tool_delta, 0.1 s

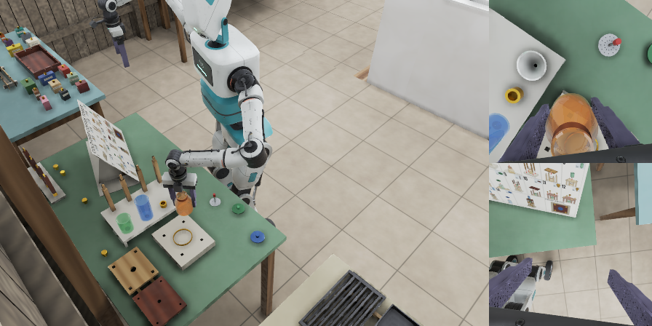R -609 968 1664, 0 100 0, -46 0 89, 128. L -286 1283 1027, 0 100 0, 99 0 -10, 70. Base. Camera 2112, -2 72 70, 100 3 0

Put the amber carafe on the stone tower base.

R500500500 L440509501500499482490 B500500500
